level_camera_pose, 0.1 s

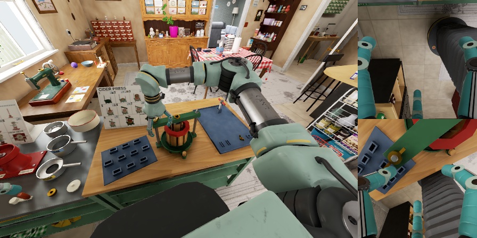R -98 417 397, 1 100 0, 69 0 -73, 88, tips 0 -48 147, 47 27 147, -46 27 146. L -433 309 33, 0 100 0, 74 0 67, 142, tips 0 82 147, 71 -41 147, -71 -41 147. Base. Head -22 43. Camera 673, 1 68 73, 100 -2 0
R476604349501600500569500427088t500500500i500500500m500500500 L392577258500600500574500567142t500500500i500500500m500500500 B500500500 E500500

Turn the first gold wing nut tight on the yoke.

R475604356500600500570500428092t500494500
